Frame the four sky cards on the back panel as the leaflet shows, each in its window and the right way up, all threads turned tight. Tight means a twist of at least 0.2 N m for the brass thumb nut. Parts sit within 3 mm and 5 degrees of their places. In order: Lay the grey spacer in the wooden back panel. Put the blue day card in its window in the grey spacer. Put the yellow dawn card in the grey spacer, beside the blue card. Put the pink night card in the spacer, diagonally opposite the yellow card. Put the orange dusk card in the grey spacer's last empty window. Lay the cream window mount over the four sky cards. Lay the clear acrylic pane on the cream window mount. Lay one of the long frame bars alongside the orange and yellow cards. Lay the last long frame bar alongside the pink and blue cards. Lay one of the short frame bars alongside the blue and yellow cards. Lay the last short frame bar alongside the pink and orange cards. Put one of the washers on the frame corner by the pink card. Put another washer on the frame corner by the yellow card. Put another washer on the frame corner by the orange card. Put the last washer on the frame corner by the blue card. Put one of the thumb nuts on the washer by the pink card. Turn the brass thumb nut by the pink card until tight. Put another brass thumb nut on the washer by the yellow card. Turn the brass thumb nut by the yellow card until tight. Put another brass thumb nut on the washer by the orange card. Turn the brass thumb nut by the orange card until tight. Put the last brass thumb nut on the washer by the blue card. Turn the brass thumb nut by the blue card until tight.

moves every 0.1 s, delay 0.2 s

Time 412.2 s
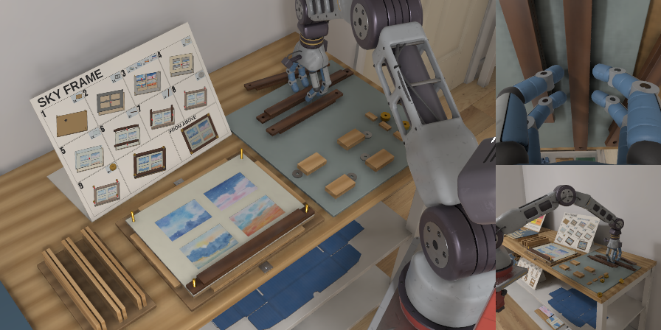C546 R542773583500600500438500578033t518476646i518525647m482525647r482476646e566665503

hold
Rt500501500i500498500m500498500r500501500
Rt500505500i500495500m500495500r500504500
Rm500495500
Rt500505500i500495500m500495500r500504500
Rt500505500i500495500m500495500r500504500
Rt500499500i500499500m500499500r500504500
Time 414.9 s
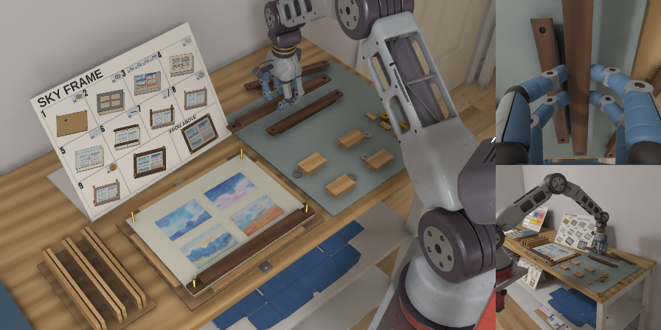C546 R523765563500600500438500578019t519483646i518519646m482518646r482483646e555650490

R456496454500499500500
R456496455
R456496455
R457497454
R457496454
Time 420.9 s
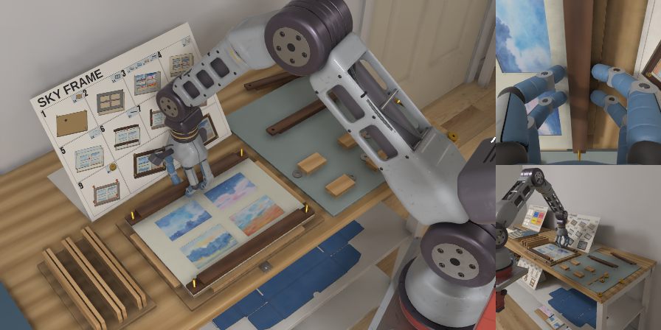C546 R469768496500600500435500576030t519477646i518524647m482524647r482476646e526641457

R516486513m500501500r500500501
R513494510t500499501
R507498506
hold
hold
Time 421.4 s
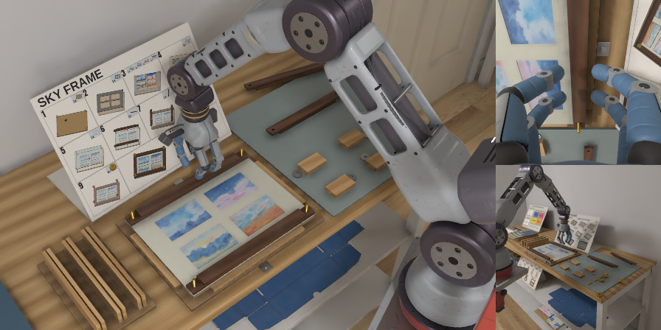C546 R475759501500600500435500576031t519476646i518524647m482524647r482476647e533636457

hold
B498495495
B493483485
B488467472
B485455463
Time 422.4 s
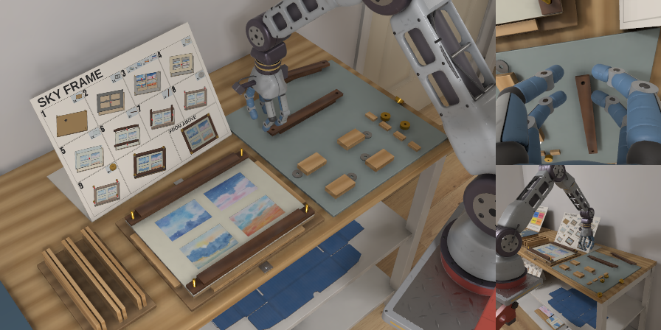C546 R517759543500600500448500585032t519476647i518524647m482524647r482476647e564636488

hold
hold
hold
hold
hold
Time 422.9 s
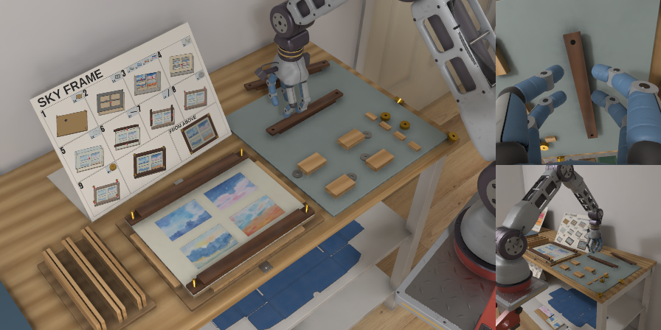C546 R527759552500600500450500587032t519476647i518524647m482524647r482476647e575636498

R500496498500495500500
R499492496500490500500
R499491495500489500500
R499494496500490500500
R500496498
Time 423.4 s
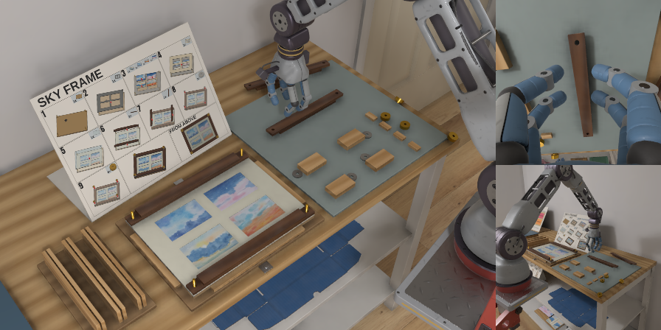C546 R526757551500600500443500582032t519476647i518524647m482524647r482476647e576635497

R500499499500498500500
R500500500
hold
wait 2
R508504507
R517510516
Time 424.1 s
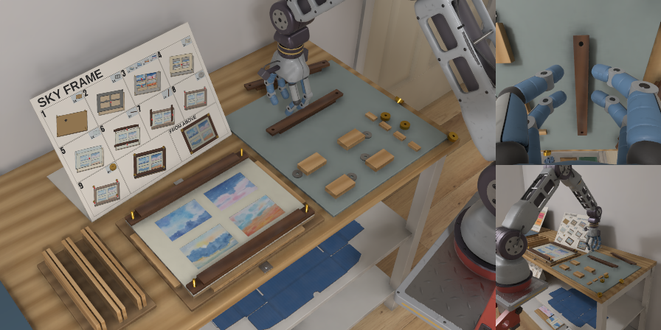C546 R526756550500600500437500577032t519476647i518524647m482524647r482476647e576633496

R525515524
R527517527
R523518521
R515518513
R507519507
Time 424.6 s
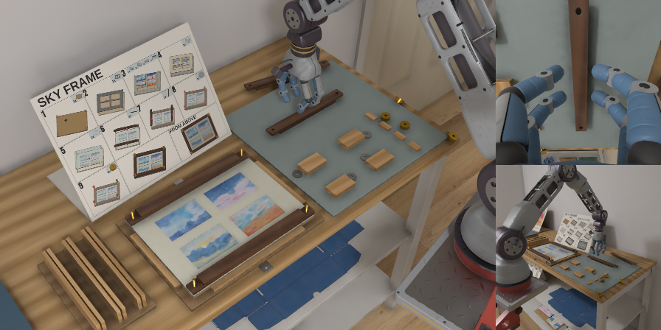C546 R536761559500600500437500578032t519476647i518524647m482524647r482476647e579636503

R503520504
R501519501
R501517500
R500510499
hold
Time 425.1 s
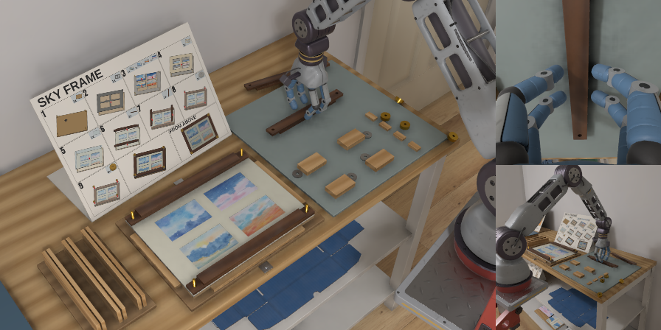C546 R540772563500600500437500578032t519476647i518524647m482524647r482476647e579642509

hold
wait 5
R499500500
hold
hold
hold
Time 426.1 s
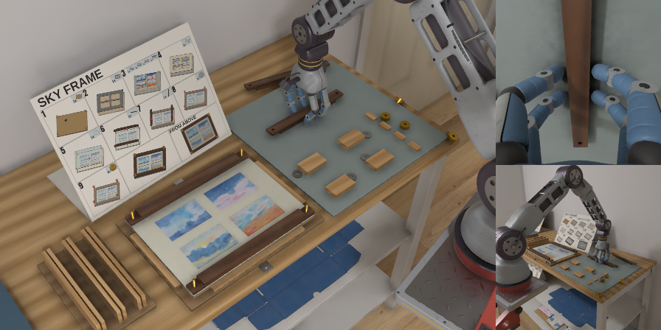C546 R540774563500600500437500578032t519476647i518524647m482524647r482476647e578643509

Rt500504500i500497500m500497500r500504500
Rt500506500i500495500m500495500r500506500
Rt500506500i500495500m500495500r500506500
Rt500506500i500495500m500495500r500506500
Rt500502500i500499500m500499500r500502500
Rt500513494i500482493m500483493r500518492
Rt500523489i500468484m500468485r500532484
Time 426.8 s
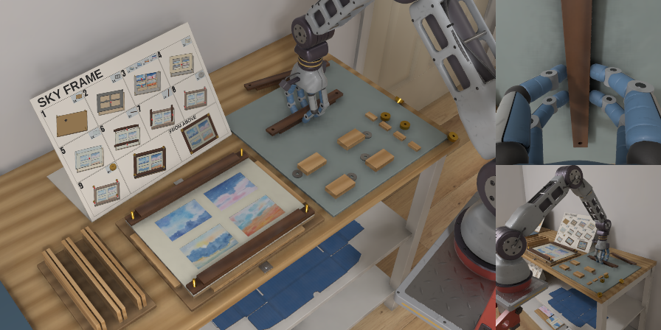C546 R540774563500600500437500578023t519481648i518520647m482521647r482481647e578643509

Rt500524488i500465482m500466483r500533482
Rt500522489i500467483m500467484r500531484
Rm500468484
Rt500521490i500468484m500469485
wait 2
R500487499
R498476496500499500500
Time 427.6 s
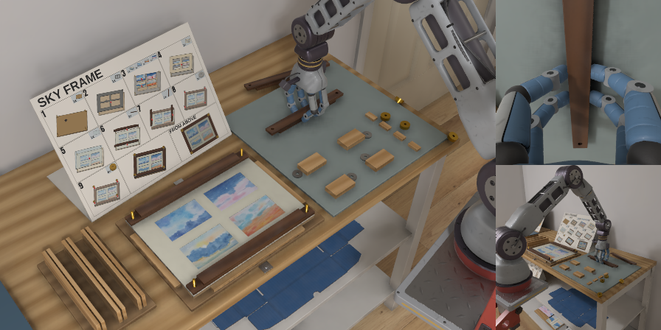C546 R540774563500600500437500578019t519484646i518519646m482519646r482483646e578644509

R487475482500492500500
R475482466500486500500
R468486456500482500500
R467490452500480500500
R465492450500479500500
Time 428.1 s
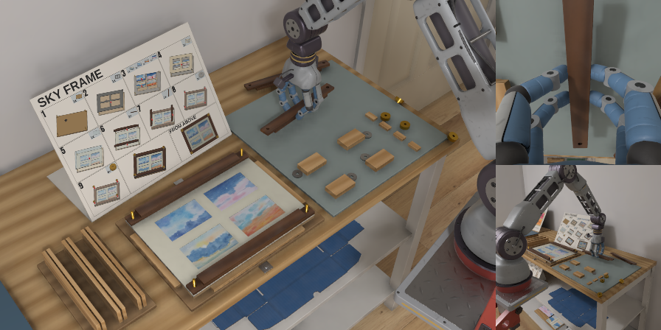C546 R533764553500600500427500568019t519484646i518519646m482519646r482483646e577637502

R465492450500479500500
R465494451499479500500
R465496451499479500500
R465498450499480500500
R465499450500480500500
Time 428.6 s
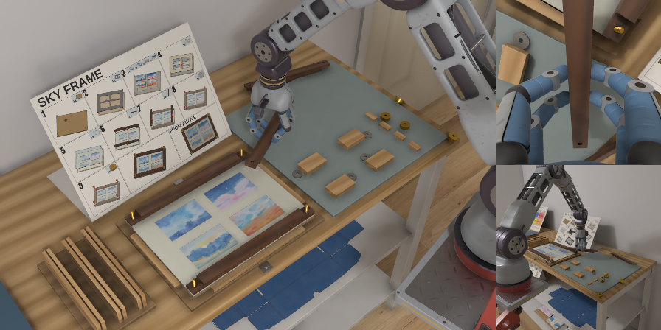C546 R514760526500600500406500535019t519484646i518519646m482519646r482483646e569632487

R465499451500479501500
R464499451499479501500
R464500450499480500500
R465501450500480500500
R465500450500479500500
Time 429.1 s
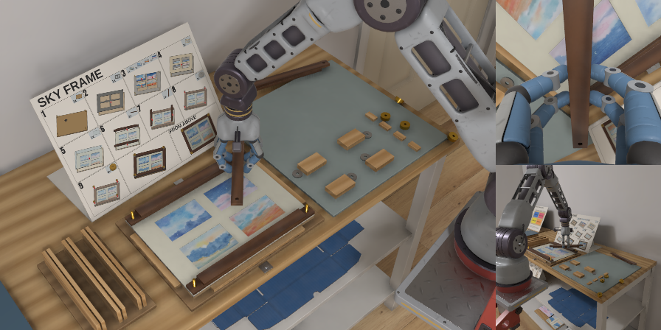C546 R495760500500600500400500497019t519484646i518519646m482519646r482483646e560633473

R465500451499479500500
R464500451499480500500
R465500451500480501500m500469484r500530485
R466500451500480501500
R468500455499481500500
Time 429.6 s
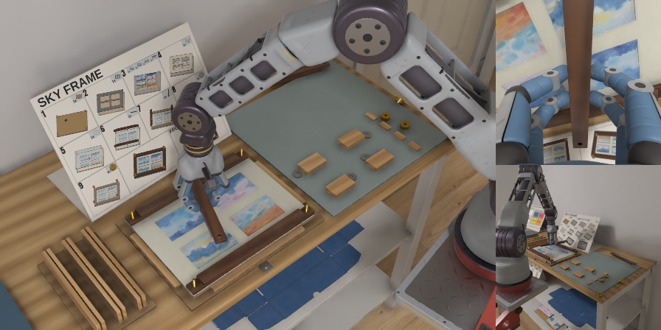C546 R476760473500600500408500460019t519484646i518519646m482519646r482483646e549638459

R475500465499486500500
R483500477500491500500
R492500488500495501500
R498500496
hold
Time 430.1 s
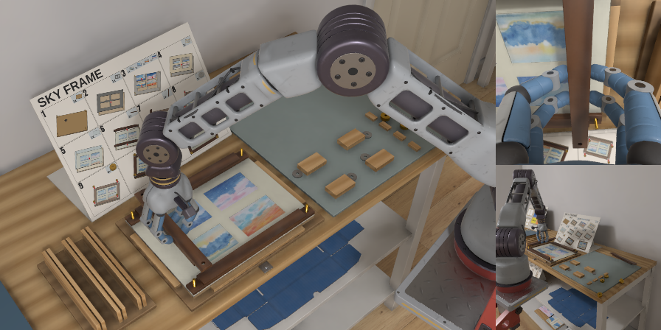C546 R463760454500600500422501437019t519484646i518519646m482519646r482483646e542645448

hold
R495504495
R489509490
R489511489
R492509492500499500500
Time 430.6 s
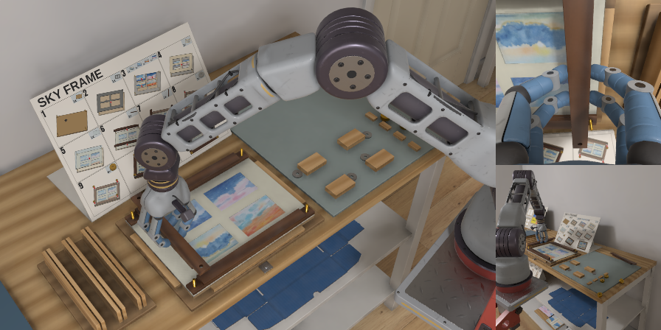C546 R462761453499600500423500437019t519484646i518519646m482519646r482483646e541646448

R495508496
R498507499
hold
Ri500467483
hold
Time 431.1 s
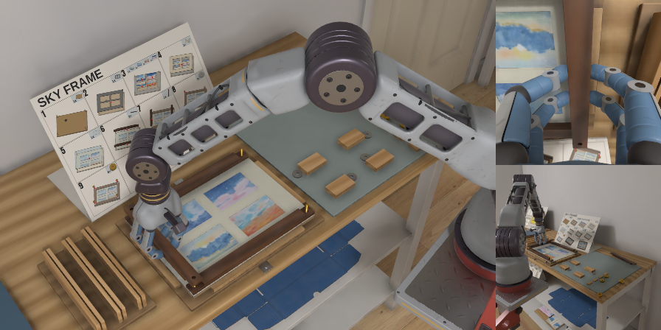C546 R458765449500600500423500436019t519484646i518519646m482519646r482483646e537651446

hold
R500501499
R499503499
R499504499
R499505500
R500505500
R500505500
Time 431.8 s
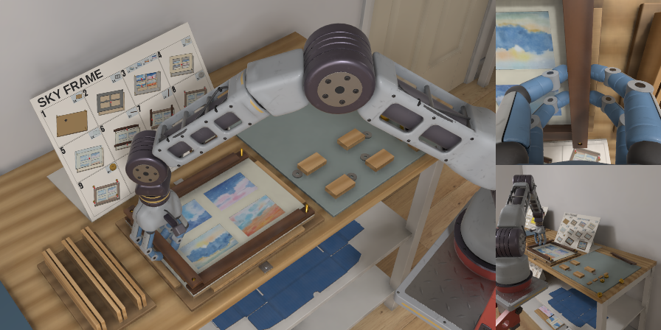C546 R458767449500600500423500436019t519484646i518519646m482519646r482483646e537652446

R500504500
R500504500
R500504500
R500505500
hold
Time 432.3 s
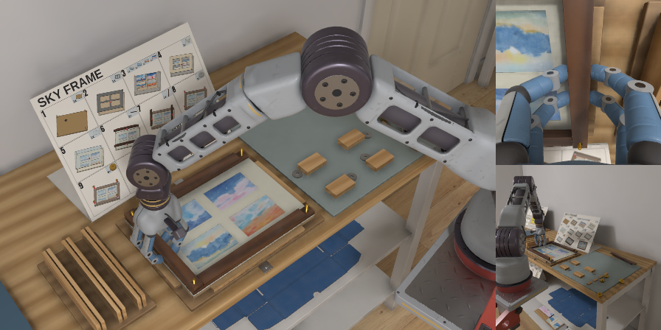C546 R458769449500600500423500436019t519484646i518519646m482519646r482483646e536653446

R500500500
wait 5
Rt500518492i500471486m500472487r500527487
R500500499t500508497i500487496m500488496r500512496
Rt500499500i500500501m500500501r500500501
Ri500501500m500501500r500499500
hold
Rt500500499i500500499m500500499r500500499
Rt500498500i500502500m500502500r500499500
Rt500496500i500504500m500504500r500496500
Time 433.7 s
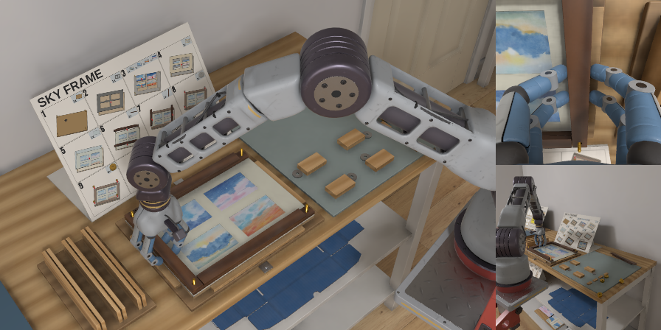C546 R458770449500600500423500436024t519481646i518521646m482521646r482480647e536653446

hold
Rt500498500i500502500m500501500r500496500
Ri500499500m500499500
R500490501
R500478502500501500500
R508474514500506500500t500499500
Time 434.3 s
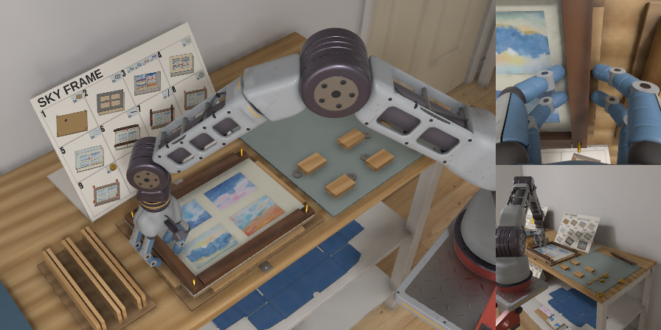C546 R458770449500600500423500436031t519477646i518524646m482524646r482477646e536653446

R518480531500512499500i500501500m500501500
R526486544500517500500
R529492549500519500500
R531494552500520500500
R531494553500521499500
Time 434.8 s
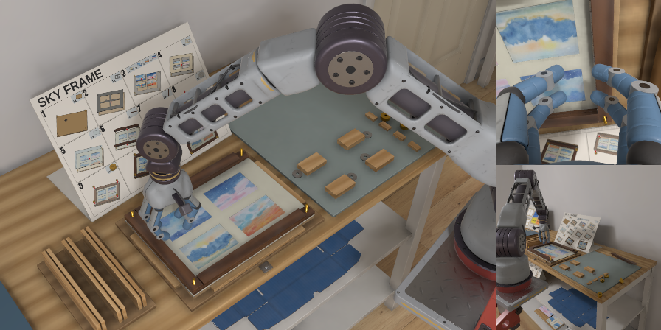C546 R463760458500600500416500446031t519476646i518524646m482523646r482476646e542644451

R530493552500521500500
R530494552500521500500
R531494552500520499500
R530494552500520499500
R529495553501521500500
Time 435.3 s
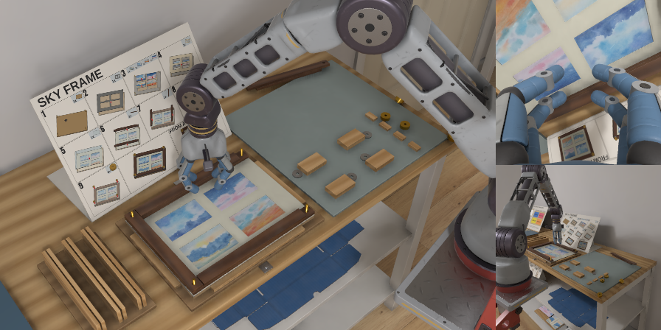C546 R479757486499600500402499481032t519476646i518524646m482524646r482476646e553636466

R528496553501521500500
R525496554500520500500
R521498556500520500500
R518500557500521499500
R515502558501521499500
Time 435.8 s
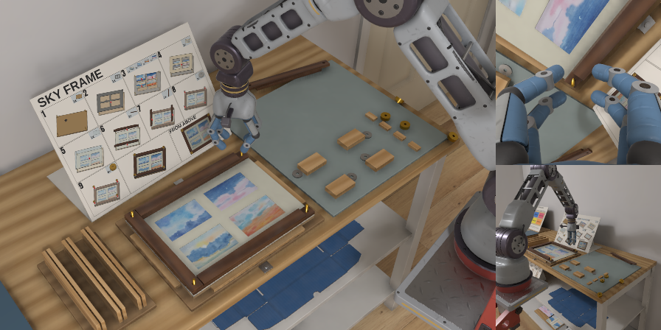C546 R496754517499600499403499523032t519476646i518524646m482524646r482476646e561634479

R513503559501520500500
R512503560501520500500
R512504560500521500500
R511504559500521500500
R512503559501520500500
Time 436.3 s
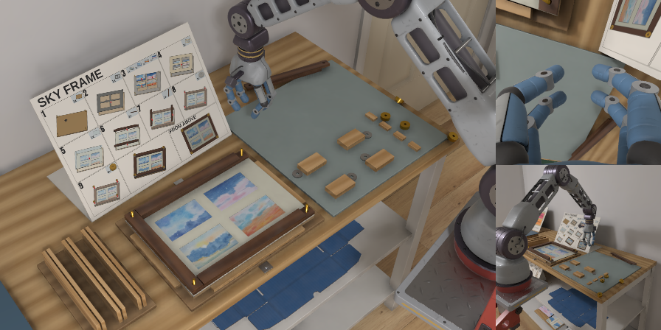C546 R503755545500600500416500555032t519476646i518524646m482524646r482476646e565642496

R512503559501520500500
R511503558501520500500
R511504556500519500500
R509503545500515500500
R506502531501511500500
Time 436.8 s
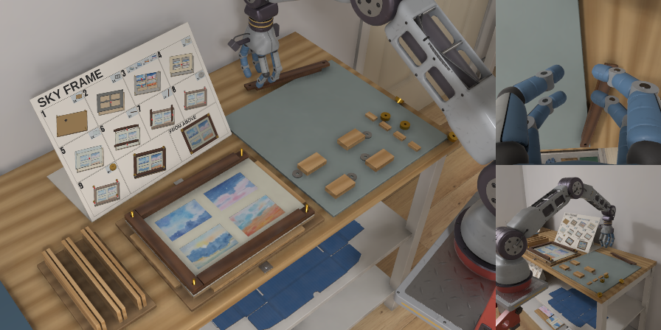C546 R510756580500600500446500584032t519476646i518524646m482524646r482476646e567658513

R503500516501506500500
hold
hold
hold
R508504505499500499500
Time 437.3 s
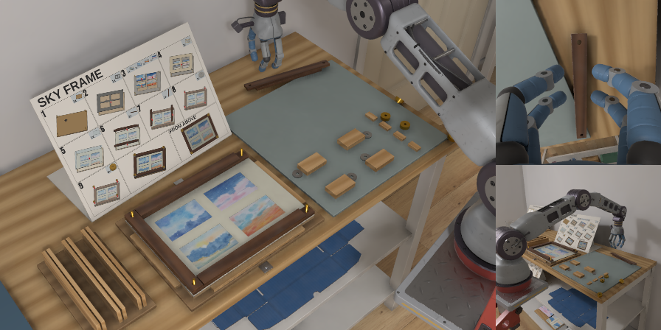C546 R514757595500600499462501592032t519476646i518524646m482524646r482476646e568671521

R518509511497500497500
R528515517494500495500
R531517519493500495500
R526518515495500496500
R516517508497500497500
